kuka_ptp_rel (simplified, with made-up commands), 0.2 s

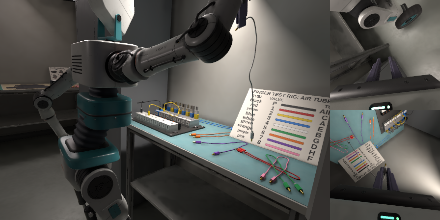R joints 144 77 -81 89 113 -98 57, 414 -399 1384, 70 38 -60, 21 71 68, 12. L joints -52 17 11 73 113 -27 -31, 64 372 513, 49 -19 -85, -77 36 -52, 30. Torso joints 376. Base. Camera -250 -860 1207, 58 78 -21, 81 -59 5

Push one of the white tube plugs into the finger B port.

R: PTP_REL {A1 -0.08, A2 0.04, A3 0.01, A4 -0.02, A5 -0.02, A6 0.04, A7 -0.08}
R: GRIP(0.0)
